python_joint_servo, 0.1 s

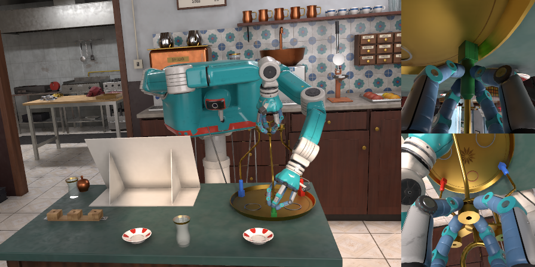R joints 94 21 -71 68 -73 91 66, 457 16 294, -20 12 -97, -98 -2 20, 21, tips 0 -17 122, 18 0 122, 0 17 123, -16 0 122. L joints 71 18 -90 52 -57 40 73, 533 -23 53, 2 -61 -79, 68 59 -44, 11, tips 0 12 123, 15 0 123, 0 -12 124, -12 0 123. Torso joints 483. Base. Camera 1558 -651 575, -91 34 -22, 36 93 -7
right.servo_j([1.641, 0.368, -1.244, 1.190, -1.278, 1.594, 1.148])
right.gripper.move(0.021)
right.move_thumb(0.000, -0.017, 0.122)
right.move_index(0.018, 0.000, 0.122)
right.move_middle(0.000, 0.017, 0.123)
right.move_ring(-0.016, 0.000, 0.122)
left.servo_j([1.245, 0.318, -1.566, 0.909, -0.997, 0.694, 1.271])
left.gripper.move(0.011)
left.move_thumb(0.000, 0.012, 0.123)
left.move_index(0.015, 0.000, 0.123)
left.move_middle(0.000, -0.012, 0.124)
left.move_ring(-0.012, 0.000, 0.123)
torso.move(0.483)
base.move(0.000, 0.000, 0.000)

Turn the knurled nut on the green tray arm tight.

right.servo_j([1.648, 0.370, -1.258, 1.185, -1.264, 1.586, 1.328])
right.gripper.move(0.005)
right.move_thumb(0.000, -0.009, 0.118)
right.move_index(0.004, 0.000, 0.115)
right.move_middle(0.000, 0.002, 0.114)
right.move_ring(-0.002, 0.000, 0.115)
left.servo_j([1.229, 0.307, -1.558, 0.889, -0.995, 0.689, 1.246])
left.gripper.move(0.000)
left.move_thumb(0.001, -0.010, 0.109)
left.move_index(-0.020, 0.000, 0.098)
left.move_middle(0.004, 0.023, 0.095)
left.move_ring(0.019, 0.000, 0.097)
